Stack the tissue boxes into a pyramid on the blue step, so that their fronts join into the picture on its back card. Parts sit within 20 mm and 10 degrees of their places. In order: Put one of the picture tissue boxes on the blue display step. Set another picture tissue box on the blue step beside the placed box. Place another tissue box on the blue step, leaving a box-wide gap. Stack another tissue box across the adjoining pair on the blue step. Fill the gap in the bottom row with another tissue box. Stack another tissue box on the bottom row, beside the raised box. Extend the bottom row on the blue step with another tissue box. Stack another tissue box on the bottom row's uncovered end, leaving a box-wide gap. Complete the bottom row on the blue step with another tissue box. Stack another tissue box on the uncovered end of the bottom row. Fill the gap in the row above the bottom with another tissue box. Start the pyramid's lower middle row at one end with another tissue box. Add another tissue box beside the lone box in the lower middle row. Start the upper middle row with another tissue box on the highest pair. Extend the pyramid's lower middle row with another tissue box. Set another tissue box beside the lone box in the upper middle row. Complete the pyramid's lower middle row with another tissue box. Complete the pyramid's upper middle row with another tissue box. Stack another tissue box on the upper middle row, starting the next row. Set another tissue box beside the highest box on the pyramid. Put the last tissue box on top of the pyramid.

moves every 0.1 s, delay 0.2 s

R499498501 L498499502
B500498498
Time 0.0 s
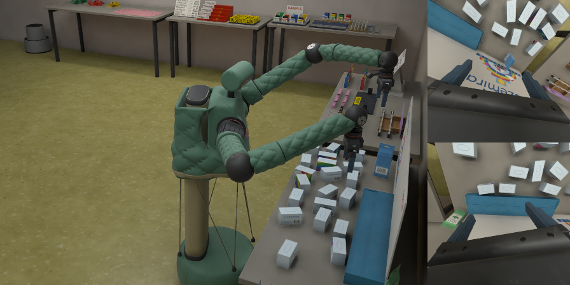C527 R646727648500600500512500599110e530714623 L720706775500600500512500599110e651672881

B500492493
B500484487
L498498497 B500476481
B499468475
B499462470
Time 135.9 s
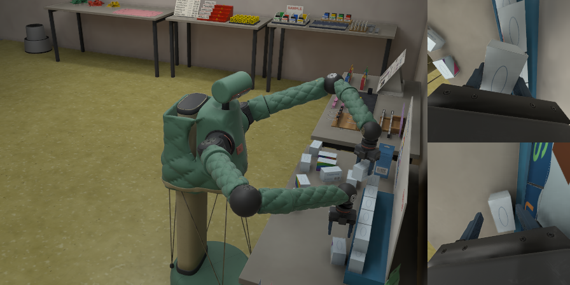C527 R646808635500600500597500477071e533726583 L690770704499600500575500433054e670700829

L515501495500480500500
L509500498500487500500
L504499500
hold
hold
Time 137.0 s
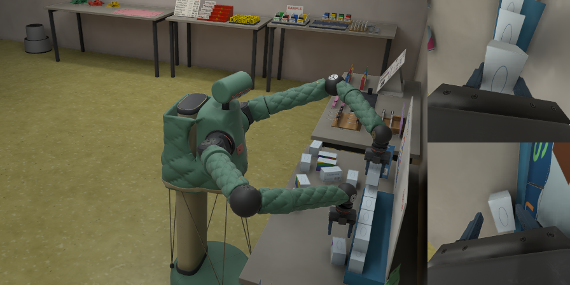C527 R646809635500600500597500477071e533726583 L698772701500600500592500461054e670700824

R500525501e513507502 L501511500
R499528501e514511502 L500512501
R499526501e513510502 L499510502
R499518501e511507502 L498507502
R499510502e510506502 L499503501
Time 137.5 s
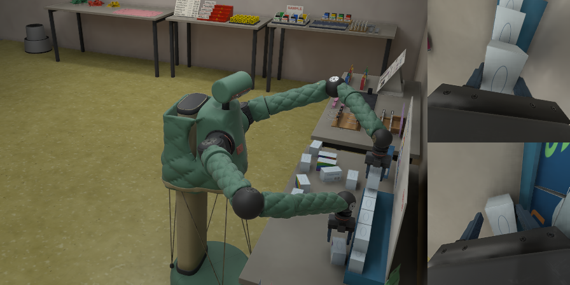C527 R646822635500600500597500477071e536729583 L699777700500600500592500461054e671703823

R499504502e510506502 L499501501
hold
hold
hold
hold
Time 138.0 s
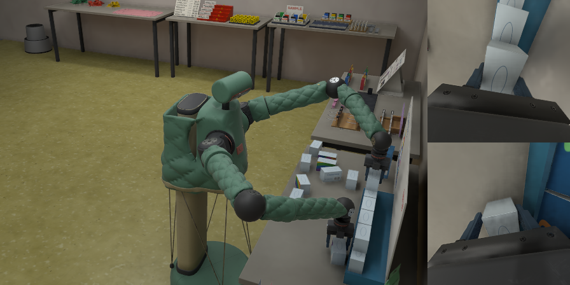C527 R646826635500600500597500477071e537731583 L699779700500600500592500461054e671703823

R499498501500500500482 L499499502500499500525
hold
hold
hold
hold
hold
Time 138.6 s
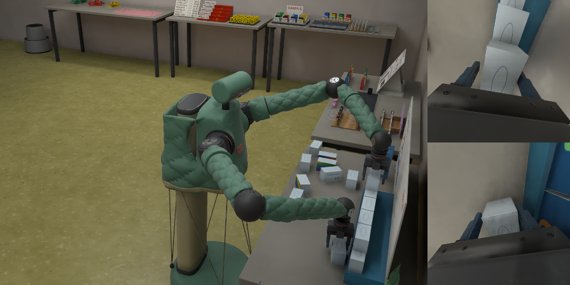C527 R646826635500600500597500477071e537731583 L699780701500600500592500462079e671703823

hold
hold
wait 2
R499494501 L500492501
R500489502 L500485501
R500480506 L499475502
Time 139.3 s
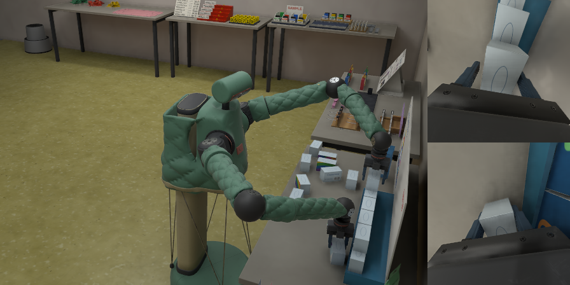C527 R646826635500600500597500477055e537731583 L699779700500600500592500462079e671703823

R501473511500501500500 L498469505
R502463518500502500500 L497465512
R503457525500502500500e514483507 L496469521500501500500
R505451534500503500500e520477510 L494479533e496492523
R506449539499504500500e523476512 L492490543
